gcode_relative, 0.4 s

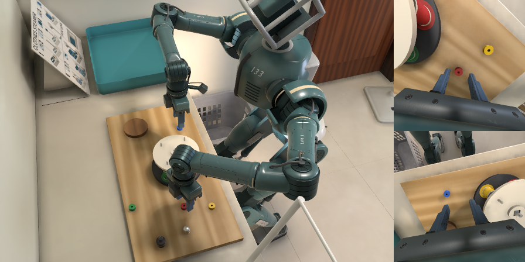R 380 24 112, 1 1 -100, -2 100 1, 47. L 446 314 55, 0 0 -100, -35 94 0, 43. Base. Camera 602 914 1045, -21 -64 -74, -95 31 0

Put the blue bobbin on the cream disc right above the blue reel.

T1 G91 G1 X-12.5 Y-32.6 Z-47.0
